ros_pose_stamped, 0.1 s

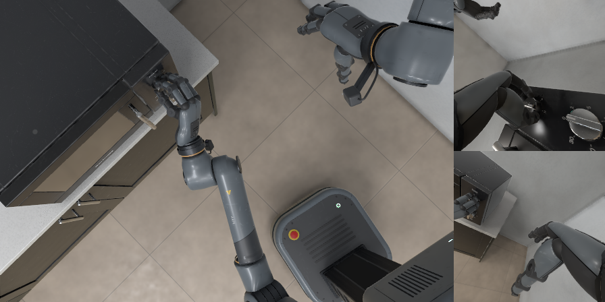R 585 -33 307, 0 0 -100, 100 0 0, 96, tips 17 -13 122, 29 106 124, 6 107 125, -18 107 121. L 744 248 141, 98 22 -1, -16 68 -71, 30, tips 17 -22 123, 25 -68 125, 6 -69 125, -14 -62 121. Camera 470 253 978, 9 -5 -99, -54 -84 0
right_pose: {position: {x: 0.5851, y: -0.0334, z: 0.3074}, orientation: {x: -0.707, y: -0.707, z: 0.000, w: 0.000}}
right_gripper: {position: 0.0960}
right_thumb: {thumb_x: 0.0168, thumb_y: -0.0127, thumb_z: 0.1219}
right_index: {index_x: 0.0291, index_y: 0.1059, index_z: 0.1235}
right_middle: {middle_x: 0.0056, middle_y: 0.1070, middle_z: 0.1246}
right_ring: {ring_x: -0.0180, ring_y: 0.1068, ring_z: 0.1211}
left_pose: {position: {x: 0.7444, y: 0.2480, z: 0.1414}, orientation: {x: -0.344, y: 0.622, z: -0.199, w: 0.675}}
left_gripper: {position: 0.0297}
left_thumb: {thumb_x: 0.0169, thumb_y: -0.0223, thumb_z: 0.1234}
left_index: {index_x: 0.0254, index_y: -0.0679, index_z: 0.1246}
left_middle: {middle_x: 0.0056, middle_y: -0.0692, middle_z: 0.1249}
left_ring: {ring_x: -0.0139, ring_y: -0.0620, ring_z: 0.1213}

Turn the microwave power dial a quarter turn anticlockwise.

right_pose: {position: {x: 0.5850, y: -0.0327, z: 0.3073}, orientation: {x: -0.707, y: -0.707, z: 0.000, w: 0.000}}
left_pose: {position: {x: 0.7446, y: 0.2481, z: 0.1412}, orientation: {x: -0.355, y: 0.615, z: -0.211, w: 0.671}}
left_gripper: {position: 0.0148}
left_thumb: {thumb_x: 0.0189, thumb_y: -0.0463, thumb_z: 0.1164}
left_index: {index_x: 0.0244, index_y: -0.0519, index_z: 0.1206}
left_middle: {middle_x: 0.0056, middle_y: -0.0582, middle_z: 0.1219}
left_ring: {ring_x: -0.0135, ring_y: -0.0619, ring_z: 0.1213}
